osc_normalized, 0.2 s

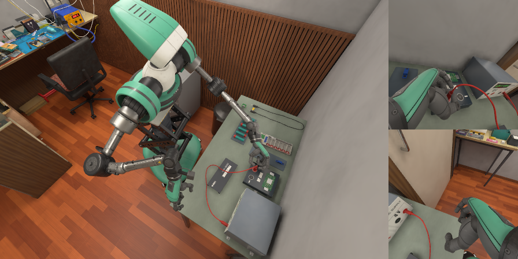R 401 -445 134, 46 17 -87, -13 -96 -26, 37, tips 15 11 114, 15 83 114, 6 44 74, -10 40 66, -22 39 59. L 646 -157 60, -11 -87 -47, -99 13 0, 6, tips 18 -32 106, 18 -63 108, 7 -43 74, -10 -40 66, -22 -39 59. Base. Camera 520 -607 945, -24 51 -83, 91 41 -2

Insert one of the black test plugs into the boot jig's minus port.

[0.000, 0.000, 0.000, 0.000, 0.000, 0.000, 0.22, 0.000, 0.000, 0.000, 0.000, 0.000, 0.000, 0.000, 0.000, 0.000, 0.000, 0.000, 0.000, 0.000, 0.000, 0.000, 0.006, 0.114, 0.058, 0.051, 0.052, 0.053, 0.80, 0.000, 0.006, 0.001, -0.001, -0.007, 0.001, 0.000, 0.000, 0.000, 0.000, 0.000, 0.000, 0.000, 0.000, 0.000, 0.000, 0.000, 0.000]
